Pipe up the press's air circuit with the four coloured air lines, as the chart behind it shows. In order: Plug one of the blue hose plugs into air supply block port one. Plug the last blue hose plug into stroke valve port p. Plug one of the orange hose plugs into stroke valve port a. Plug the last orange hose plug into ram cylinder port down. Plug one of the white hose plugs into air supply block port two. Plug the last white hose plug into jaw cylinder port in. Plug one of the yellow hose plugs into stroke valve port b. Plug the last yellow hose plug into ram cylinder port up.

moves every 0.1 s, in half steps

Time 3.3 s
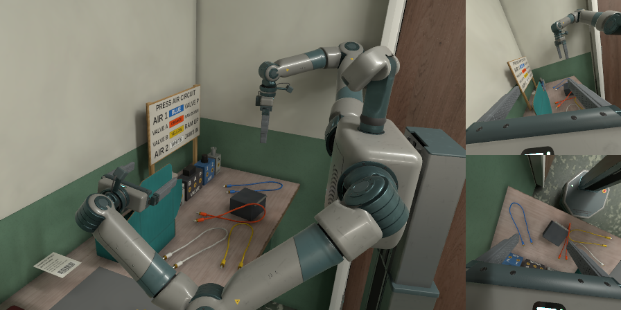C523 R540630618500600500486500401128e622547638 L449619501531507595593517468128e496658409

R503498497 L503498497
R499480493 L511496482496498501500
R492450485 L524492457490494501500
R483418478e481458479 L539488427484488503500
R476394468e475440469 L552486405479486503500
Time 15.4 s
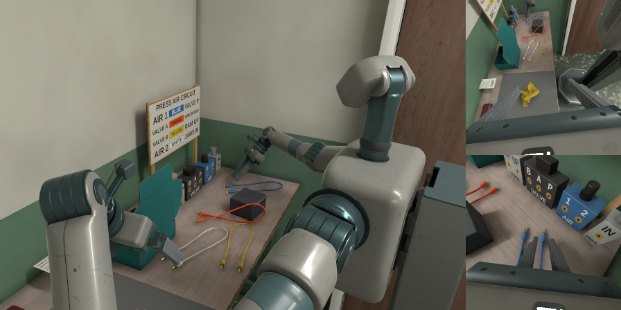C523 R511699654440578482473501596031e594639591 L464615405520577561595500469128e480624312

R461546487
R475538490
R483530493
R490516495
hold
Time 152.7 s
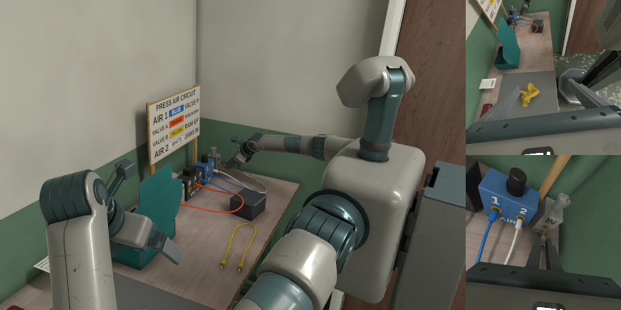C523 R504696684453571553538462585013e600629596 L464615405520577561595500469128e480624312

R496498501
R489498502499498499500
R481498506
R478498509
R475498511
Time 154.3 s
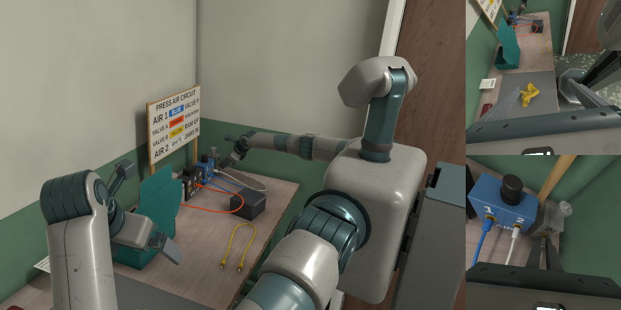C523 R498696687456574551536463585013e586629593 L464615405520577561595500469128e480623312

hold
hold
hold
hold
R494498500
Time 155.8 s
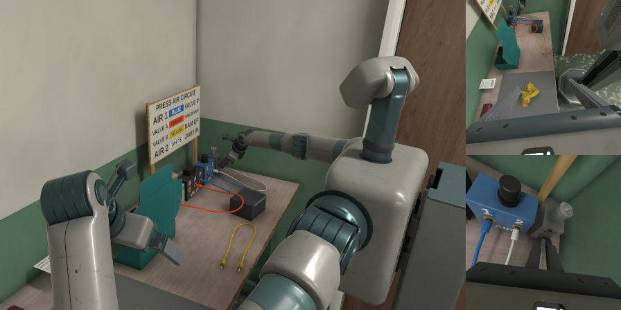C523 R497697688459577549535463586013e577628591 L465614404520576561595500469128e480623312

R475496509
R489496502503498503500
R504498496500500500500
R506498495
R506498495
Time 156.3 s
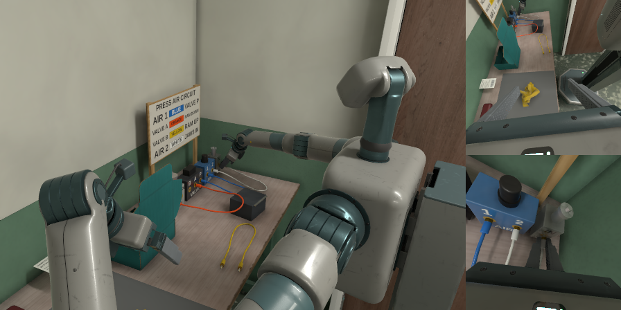C523 R497697688460577550535463586013e580628593 L464615405520577561595500469128e480623312

R503498495
hold
hold
R499498496500498500510
R500498497500500500507
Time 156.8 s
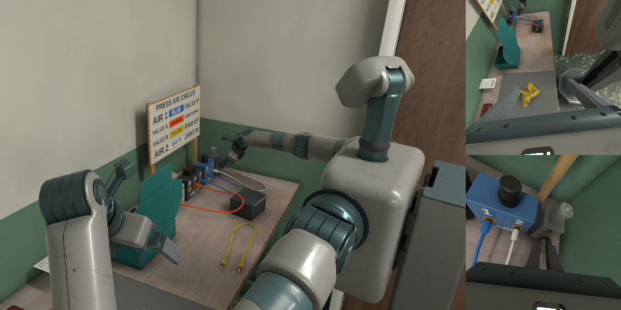C523 R497697688460577550535463586021e581628593 L464615405520577561595500469128e480624312

R504496496
R509496495500500500500
R509498495
hold
hold
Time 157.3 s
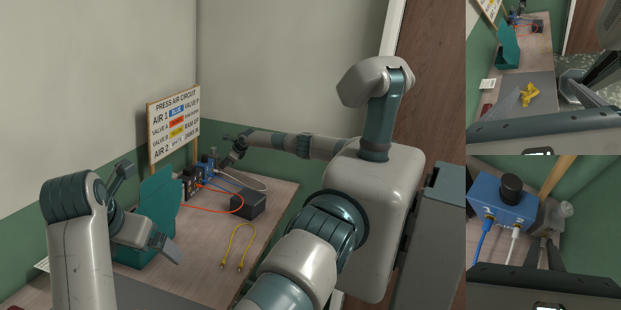C523 R498697687460577550535463586020e583628593 L464615405520577561595500469128e480624312

R501498499500500500480
hold
hold
hold
hold
R496498501
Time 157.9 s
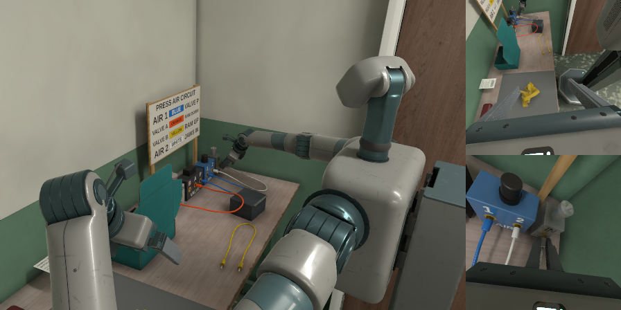C523 R498697687460577550535463586013e583628593 L464615405520577561595500469128e480624312

R487498506
R475498511
R464498516
R464498516
hold
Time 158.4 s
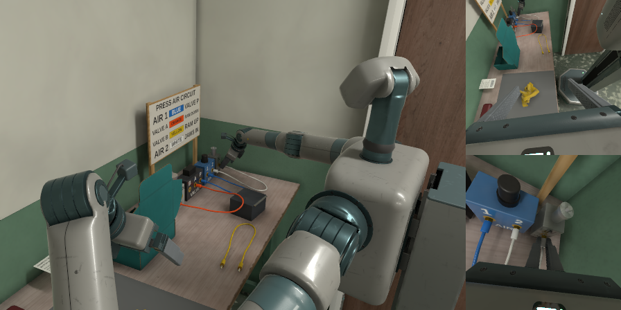C523 R497697688463580547534464587013e570626589 L465614404520576561595500469128e480623312

R470498514
hold
hold
R491496502504500504500
R506498497500500500500
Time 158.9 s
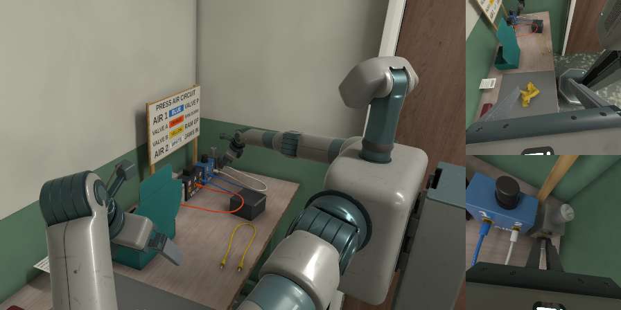C523 R496697688464580548534463587013e567625588 L464615404520576561595500469128e480623312

R509498495
hold
hold
R503498495500498500500
hold
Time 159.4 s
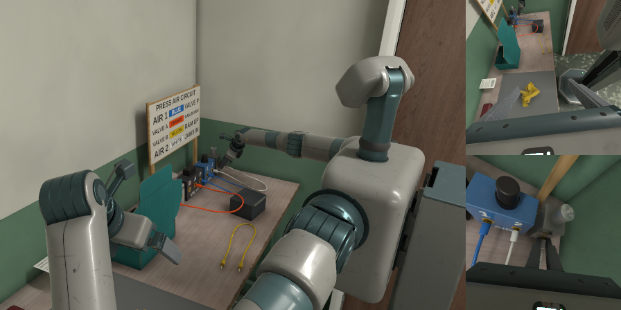C523 R496697688464580548534463587013e574626591 L464615405520577561595500469128e480624312

R503498495
hold
R505498493500498500511
R503498495
R501496499501500501500
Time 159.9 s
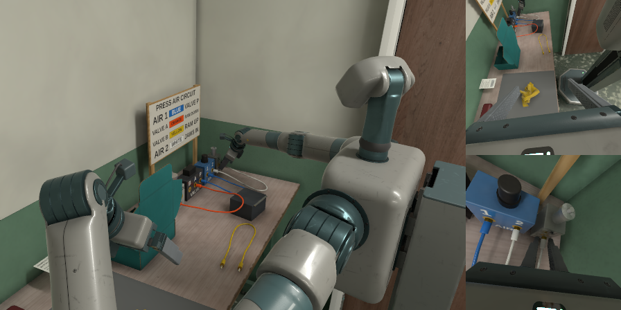C523 R497697688463580548533463587024e575626591 L464615405520577561595500469128e480624312

R500494500505498512500
R502494496512494522500
R509492495514492530500
R509490492514490533500
R506490492509492525500
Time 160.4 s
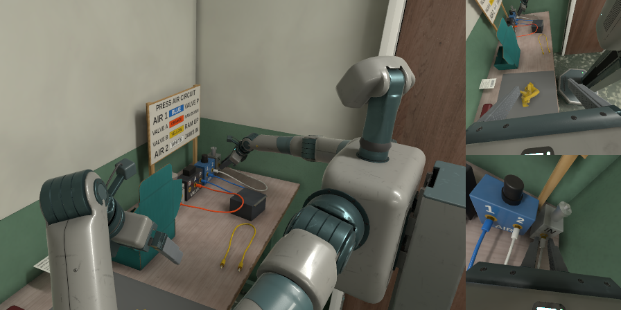C523 R497696688449568552536462585024e589630594 L464614405520577561595500469128e480624312

hold
R499496496503498506500
R500498497501500501476
R503498497
hold
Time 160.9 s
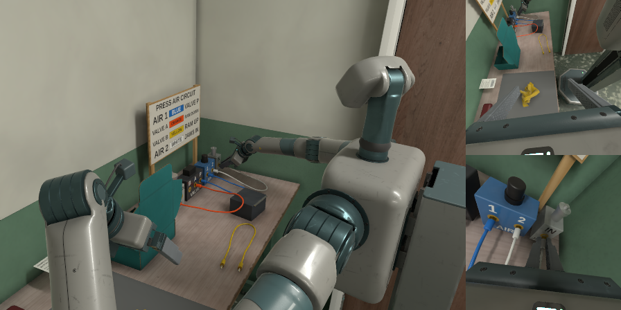C523 R497696687446566552536463585013e594632594 L464615405520577561595500469128e480624312

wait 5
R504496499
hold
hold
hold
R497496500
R490498504500500500500
R480498507
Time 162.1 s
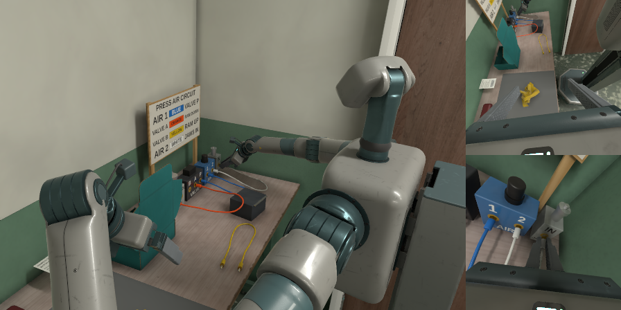C523 R497696687446566552536463586013e593632594 L464614405520577561595500469128e480624312

R472498511
R474498513
hold
hold
R481498509504500504500
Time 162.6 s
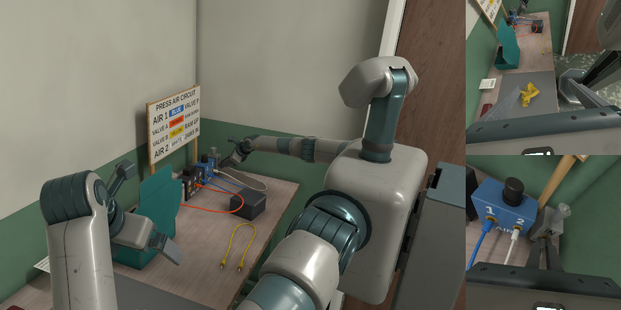C523 R496696688448568551536463586013e587631593 L464615404520576561595500469128e480623312

R481496506
R483496505
R496496501503500503500
R507498496500500500500
R509498495
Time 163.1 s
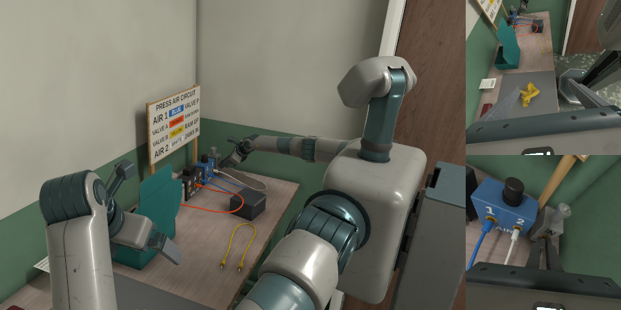C523 R496696688448568551535463586013e589631593 L464615405520577561595500469128e480623312

hold
hold
hold
hold
R496498498501498501500
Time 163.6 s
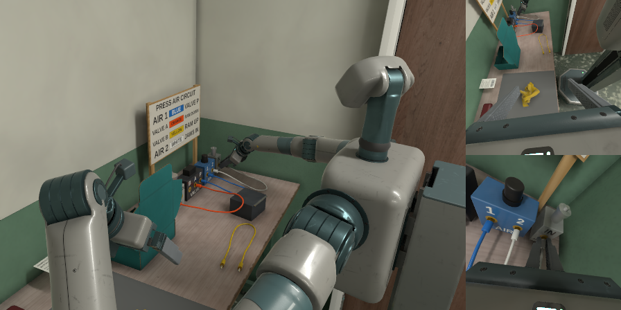C523 R496696688448568551535463586013e590631594 L464615405520577561595500469128e480624312

R490500504503498503500
R483500508501496504500
R480502510503498506500
R481502512
hold
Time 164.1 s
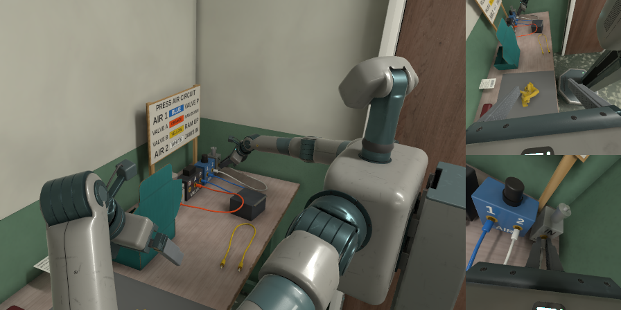C523 R496696688447568550535463586013e586631592 L465614404520576561595500469128e480624312

hold
hold
hold
R496500504503500503500
R507498496500500500500
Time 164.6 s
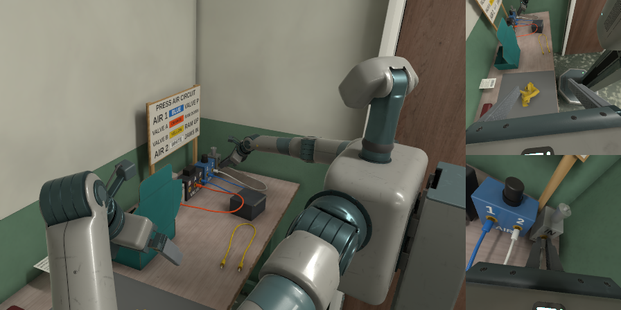C523 R496696688447568550535463586013e587631593 L464615404520576561595500469128e480623312

R509498495
hold
R506498495
hold
hold
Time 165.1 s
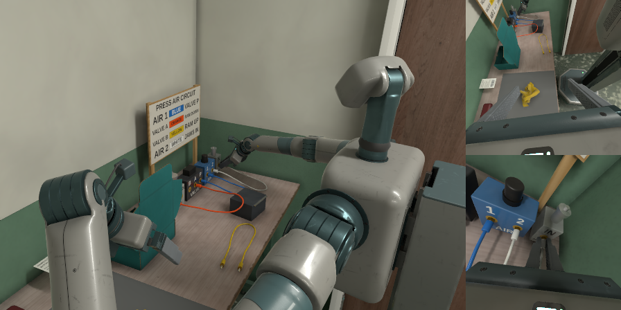C523 R496696688447568551535463586013e590631594 L464615405520577561595500469128e480624312

R502498496500498500510
R504498496500500500506
R517496492
R530496486503502503500
R539502484
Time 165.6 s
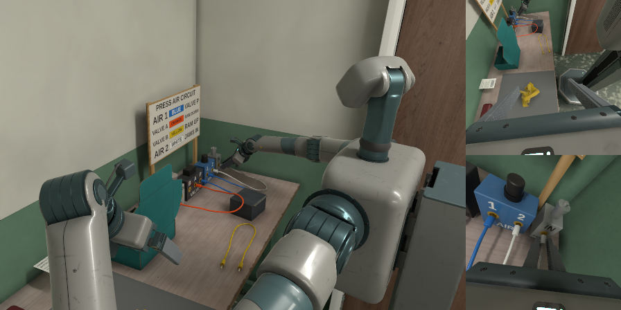C523 R500696687447567552536463586019e594631594 L464615405520576561595500469128e480624312

R539506487501502501495e546496507
R526510490
R512508495
hold
hold
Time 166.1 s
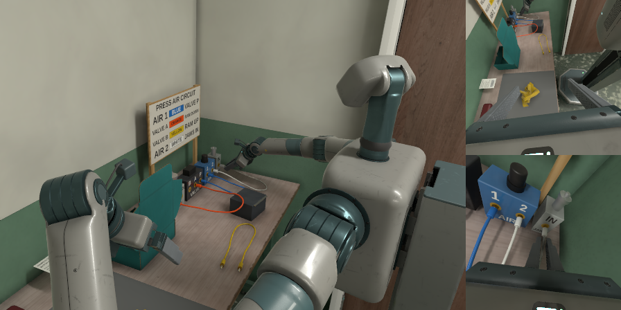C523 R503698685447567552536463585014e601631595 L464615405520577561595500469128e480624312

hold
hold
R503496500501500501495
R500498500
R496498501
R491498502
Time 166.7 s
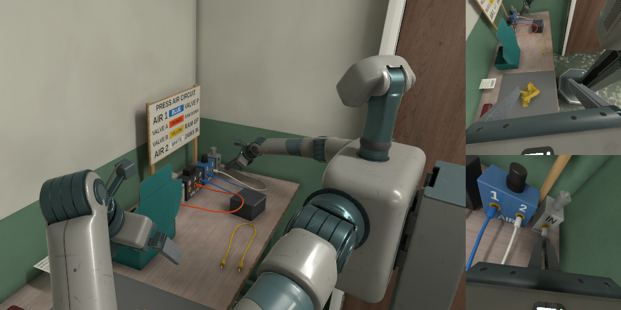C523 R503698686447567552536462585007e600631595 L464615405520577561595500469128e480624312

R488498505
R487500506501500501500
R483500508503498503500
R478500509503498506500
hold
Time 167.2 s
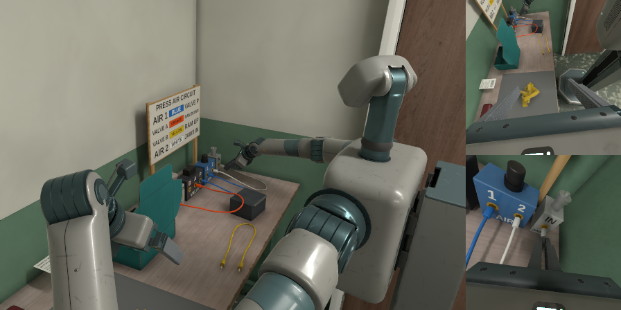C523 R503699687446566552536462585008e597632594 L465614405520577561595500469128e480624312

hold
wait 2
R479494503
hold
R476490500
R475488496
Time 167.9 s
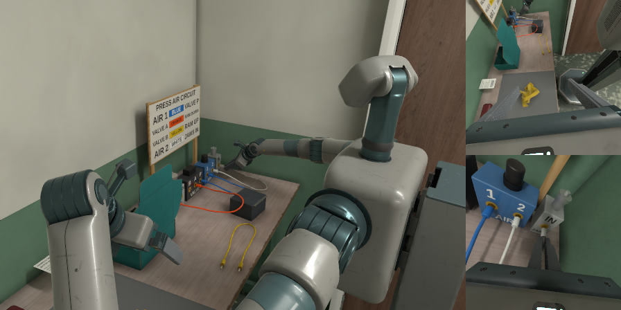C523 R503699687447567552536462585008e596632594 L465614405520577561595500469128e480624312

R473486494
R472484493
R472484493500498506500
R472484493
R472486493
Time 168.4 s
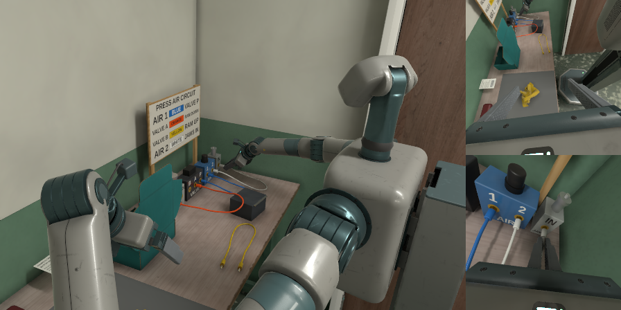C523 R502698686447567552537463585008e597631595 L464614405520577561595500469128e480623312

R472488493503496506500
hold
hold
hold
hold
